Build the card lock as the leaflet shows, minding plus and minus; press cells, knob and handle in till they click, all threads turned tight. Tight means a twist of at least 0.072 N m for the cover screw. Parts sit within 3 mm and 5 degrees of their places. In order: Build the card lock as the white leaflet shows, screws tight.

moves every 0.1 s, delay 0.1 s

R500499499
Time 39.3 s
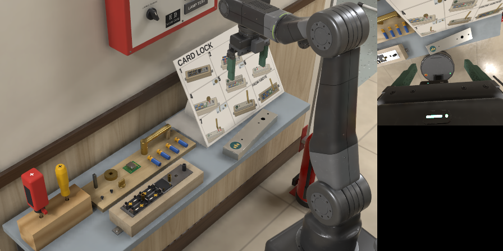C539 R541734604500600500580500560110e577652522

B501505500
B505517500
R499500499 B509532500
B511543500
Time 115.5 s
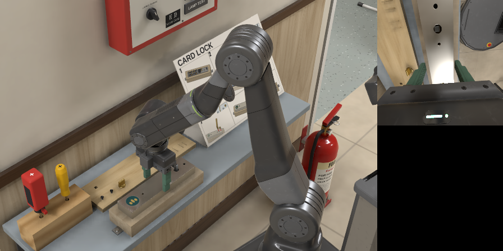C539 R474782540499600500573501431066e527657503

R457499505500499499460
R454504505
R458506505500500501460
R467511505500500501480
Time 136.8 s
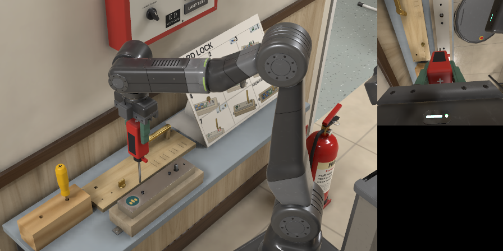C539 R470738536500600500573500432042e549651495

R529499522
R524499518
R519499514
R513500510
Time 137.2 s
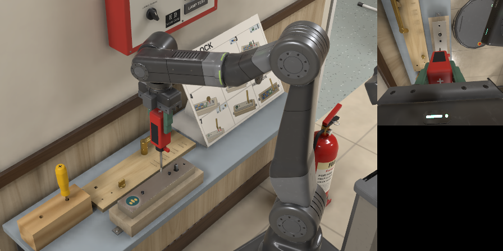C539 R482739545500600500573500432042e554650495

R509502507
R505502504
hold
hold
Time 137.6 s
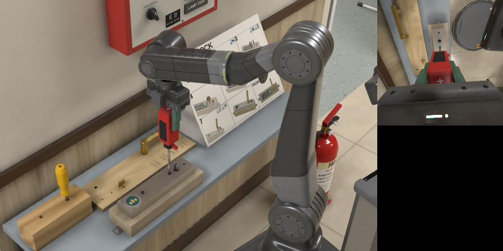C539 R485740548500600500573500432042e554650495

hold
R500501499
R500503499
R500504500
R500505500
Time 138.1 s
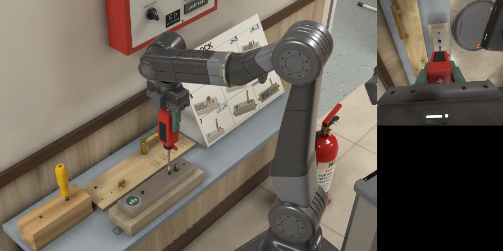C539 R485741548500600500573500432042e554650495

R501505500499500500500
R500505499
R500506499
R500507499
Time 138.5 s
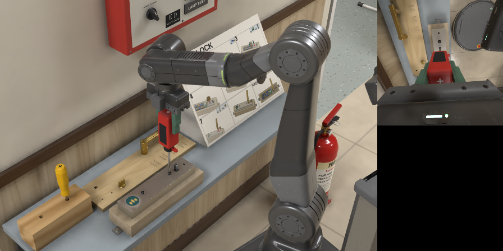C539 R485742548501600500573500432042e553650496

hold
R500508500
hold
hold
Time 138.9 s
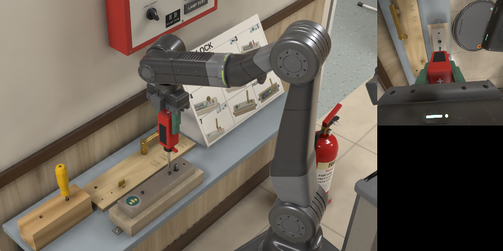C539 R485743548501600500573500432042e553650496

R500508499
hold
hold
hold
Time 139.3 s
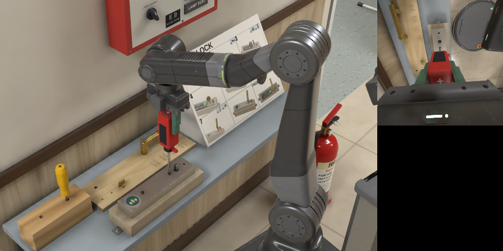C539 R485743548500600500573500432042e553650496

R500508499
hold
R500508500
hold
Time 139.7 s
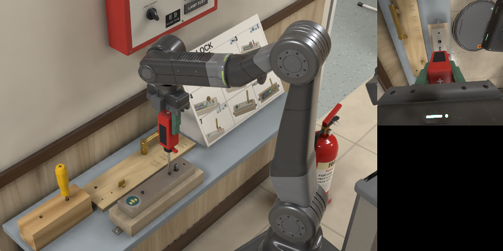C539 R485743548500600500573500432042e553650496

hold
R500508499
hold
hold
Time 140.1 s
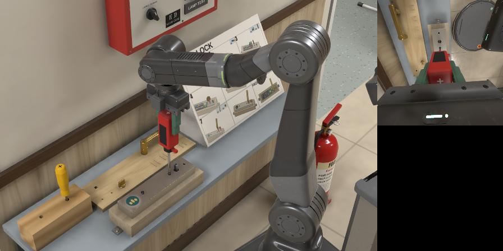C539 R485743548500600500573500432042e553650496

hold
R500508500
hold
R500508499
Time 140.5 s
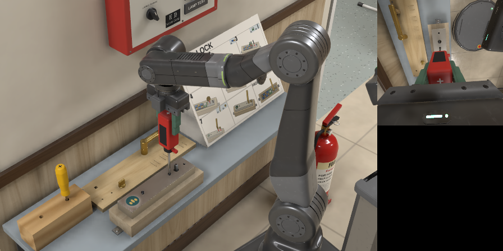C539 R485743548500600500573500432042e553650496

hold
hold
hold
hold
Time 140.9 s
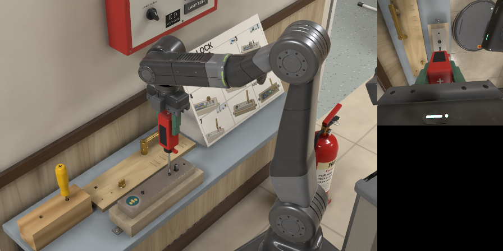C539 R485743548501600500574500433042e553650496

hold
hold
hold
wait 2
R500498499
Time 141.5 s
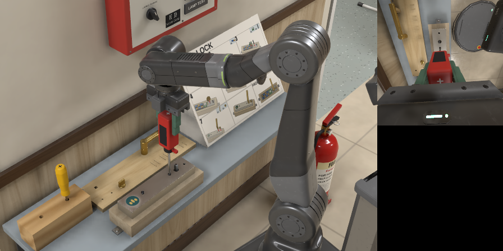C539 R485743548500600500575500433042e553650496

R498489497
R489483487
R478479475499501501500
R473483468
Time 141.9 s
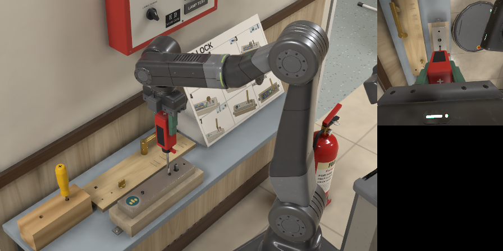C539 R480739543501600500574500433041e553650495

R474497471
R477500475
R481500479500499501500
R487501485
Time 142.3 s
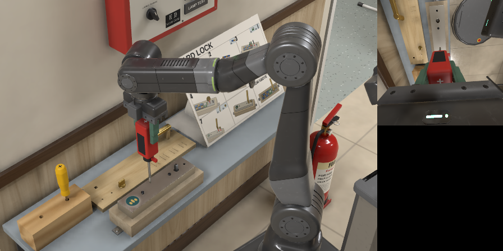C539 R470739531500600500574500433042e549651494

R492502490
R497501496
R500500499
hold
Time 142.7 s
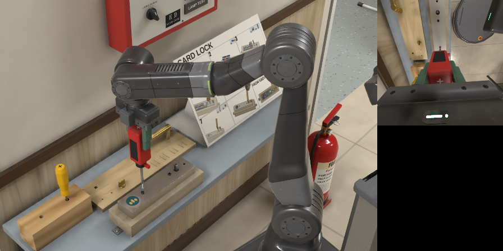C539 R467740529500600500574500433042e548651494

hold
R501499500
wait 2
R501501500
R501503500499500501500
R501504500
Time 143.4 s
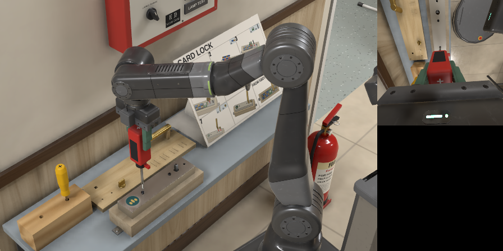C539 R467740529500600500574500433042e547651494

R501504501
R501505500
R501505500
R501507500
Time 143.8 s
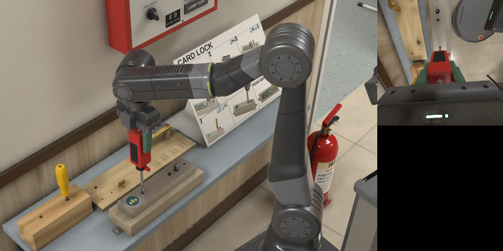C539 R467742529499600499574500433042e547651494

R500508500
R500509500
hold
hold
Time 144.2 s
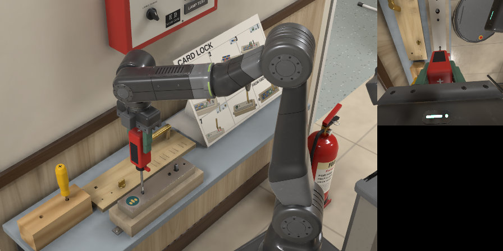C539 R467742529499600499574500433042e547651494

hold
hold
R501509500
hold
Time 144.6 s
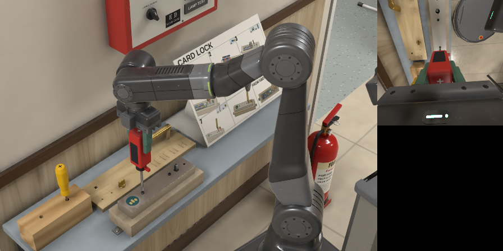C539 R467742529499600499574500433042e547651494

R500509500
hold
R500509500
hold
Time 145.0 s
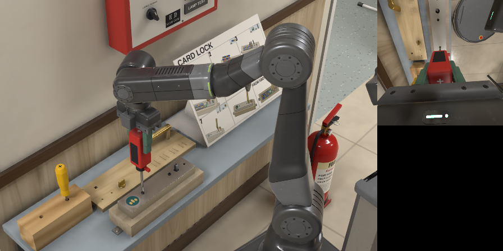C539 R467743529499600499574500433042e547651494

hold
R500509500
hold
R501509500
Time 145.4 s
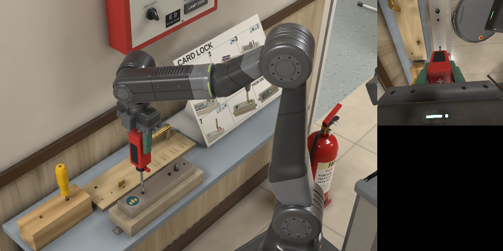C539 R467743529499600499574500433042e546651494

hold
R500509500
R500509500
hold
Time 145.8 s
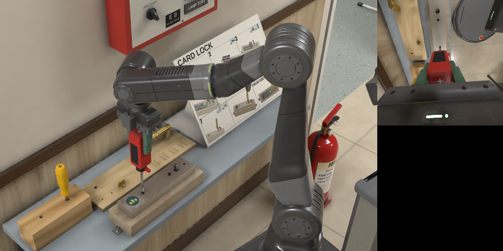C539 R467743529499600499574500433042e546651494

hold
R500509500
hold
hold
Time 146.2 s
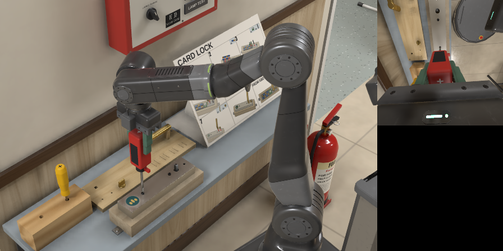C539 R467743529499600499574500433042e546651494

R501508500
hold
hold
hold
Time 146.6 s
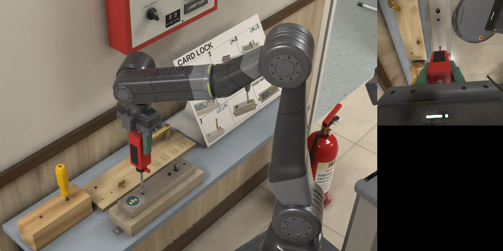C539 R467743529499600499575500434042e546651494

hold
hold
hold
hold
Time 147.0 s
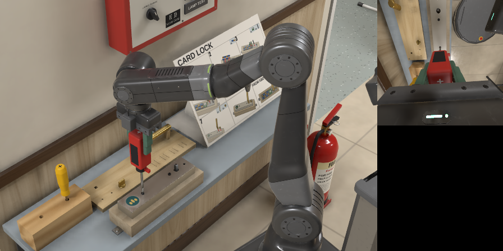C539 R467743529499600499576501435042e546651494

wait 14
R500509500
hold
hold
hold
hold
hold
hold
hold
hold
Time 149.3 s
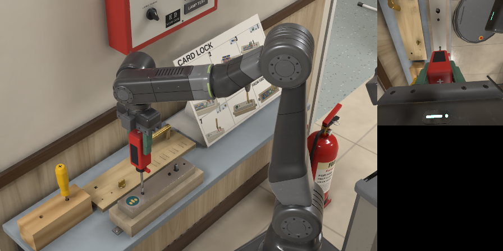C539 R467743529499600499575500434042e546651494

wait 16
R501501500
R499492499
R488486493
R475482485
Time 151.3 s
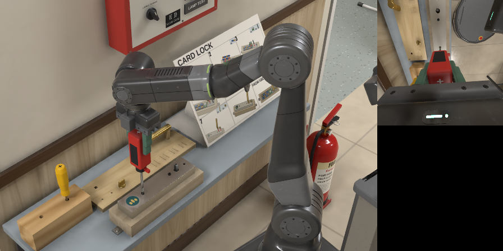C539 R466743528502600500575499434042e545652494

R460481476
R455494472499501503500
R450501471
R449501470
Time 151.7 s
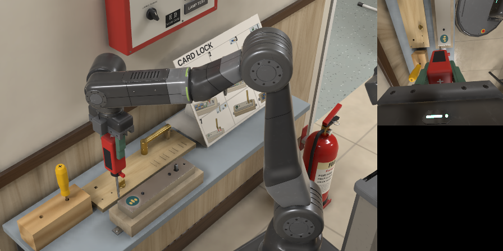C539 R446739516499600499574500433042e532654493

R449500473500501500500
R450500478
R452501488
R455500497
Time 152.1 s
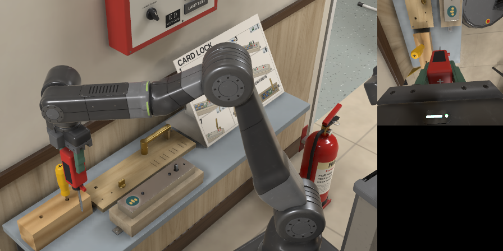C539 R423740507499600499573500432042e513663490

R460500502
R466500502
R473499501500501501500
R478499501
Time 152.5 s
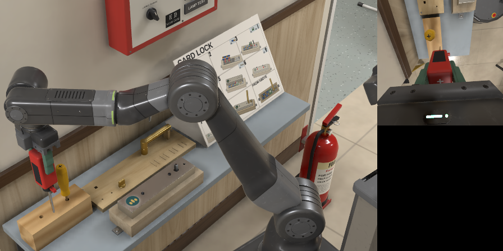C539 R407740507499600499573500432042e498672491

R485500501
R490502501
R496501500
hold
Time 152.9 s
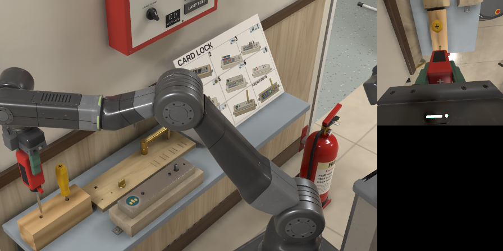C539 R401742508499600499573500432042e493676491

hold
hold
hold
R501500500499500501500
R501502499
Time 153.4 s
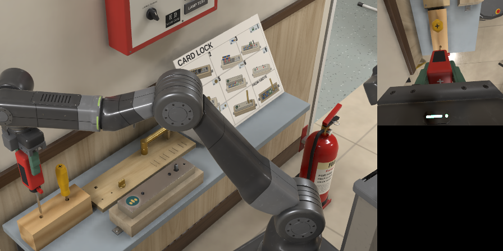C539 R401742508498600498573500432042e494676491

R502504499
R501506499
R501512500
R502518500
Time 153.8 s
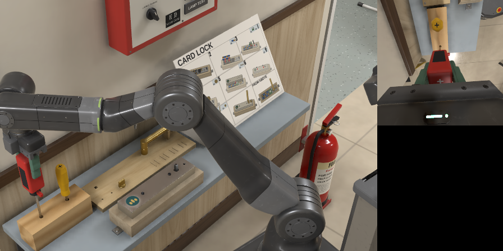C539 R401746507498600498573500432042e493677491

R502519500
R502519500
R501519500
R501518500
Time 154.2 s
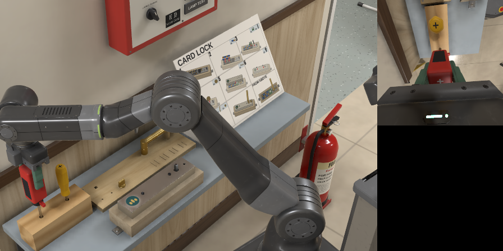C539 R401756508498600498573500432042e492678491

R501512500
R501506500500500501500
R501501500
hold
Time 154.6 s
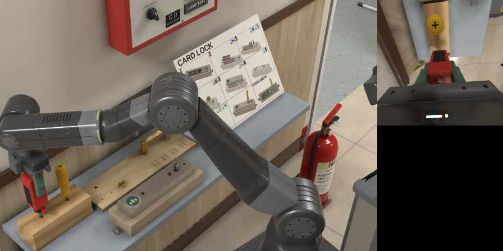C539 R401760508498600498573500432042e491679491

hold
R501499500500500500516
hold
hold
hold
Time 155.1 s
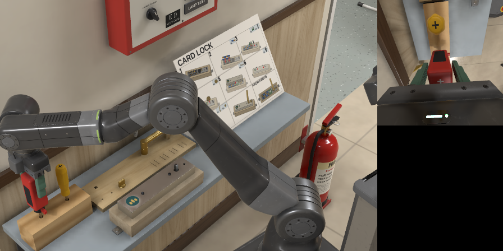C539 R401760508498600498573500432058e491679491

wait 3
R502499500
hold
hold
R502499499
hold
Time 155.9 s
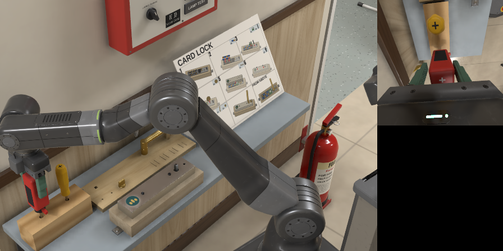C539 R401760508498600498573500432058e491678491

hold
R501489500
R501477500
R501466500
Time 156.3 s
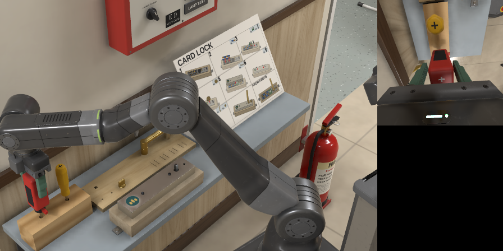C539 R401757508498600498573500432058e492678491

R505462502
R519471515
R535487530500500500462
R544504538
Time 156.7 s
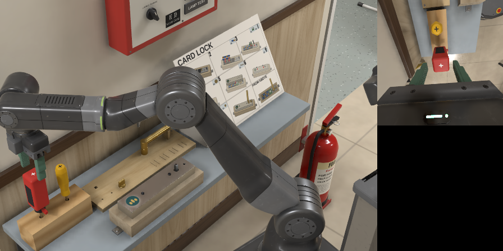C539 R407744512498600498573500432058e500671494

R545518539501500500500
R542530536501500499500
R538537532
R535542530501499499500
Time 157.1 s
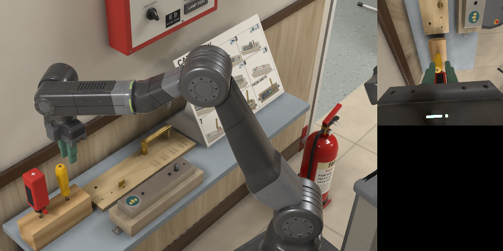C539 R426754529498600498573500432020e509665500

R533544528
R530542525
R528538523501500500500
R524534520
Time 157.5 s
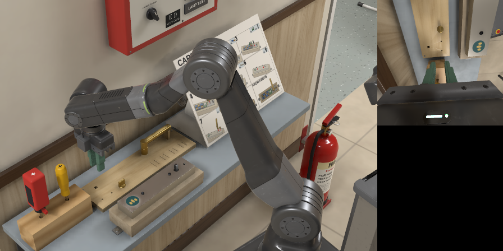C539 R439774541499600499573500432020e509666506

R521529517501500499500
R517523514
R515519511
R511514508
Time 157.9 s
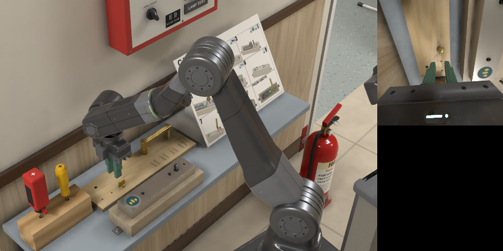C539 R447786548500600500574500432020e507668510

R508509506
R505504503
R502501500
R501500500
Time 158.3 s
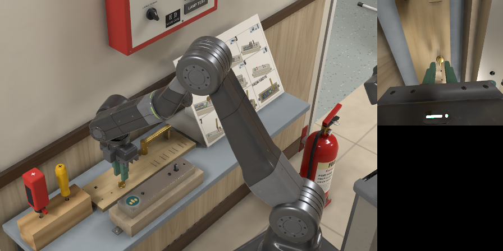C539 R450790551500600500573500432020e507669512

hold
hold
R501499499
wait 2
R501502500
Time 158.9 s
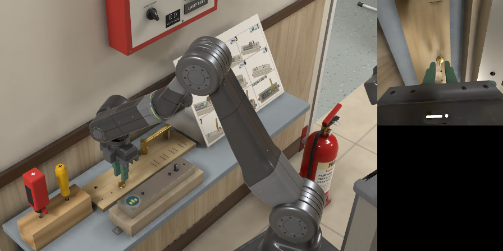C539 R450790551500600500573500432020e507669512

R501506500
R501507499500501500500
R501507499
R501507499
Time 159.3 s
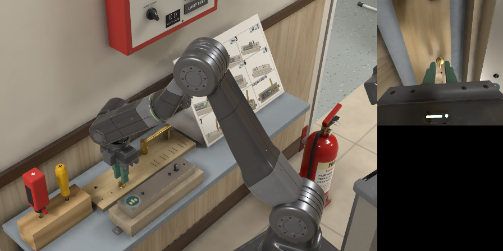C539 R450793550500600500573500432020e505670512

R501507500
R501506500500501500500
R501506500
hold
